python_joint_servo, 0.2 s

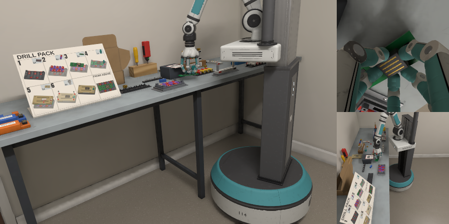R joints -18 16 138 0 25 -121, 400 110 867, 3 1 -100, -76 65 -2, 24, tips 0 -22 146, 23 -7 146, 10 16 145, -10 17 145, -22 -6 146. Torso joints 668. Base. Camera -370 1470 1183, 54 -77 -34, -83 -55 -8
arm.servo_j([-0.314, 0.278, 2.403, -0.006, 0.432, -2.117])
arm.gripper.move(0.024)
arm.move_thumb(0.000, -0.022, 0.146)
arm.move_index(0.023, -0.007, 0.146)
arm.move_middle(0.010, 0.016, 0.145)
arm.move_ring(-0.010, 0.017, 0.145)
arm.move_little(-0.022, -0.006, 0.146)
torso.move(0.668)
base.move(0.000, 0.000, 0.000)

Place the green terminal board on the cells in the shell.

arm.servo_j([-0.418, 0.172, 2.459, -0.012, 0.382, -2.100])
arm.gripper.move(0.009)
arm.move_thumb(0.000, -0.005, 0.138)
arm.move_index(0.002, -0.001, 0.134)
arm.move_middle(0.003, -0.001, 0.135)
arm.move_ring(-0.003, 0.000, 0.135)
arm.move_little(0.001, 0.000, 0.133)
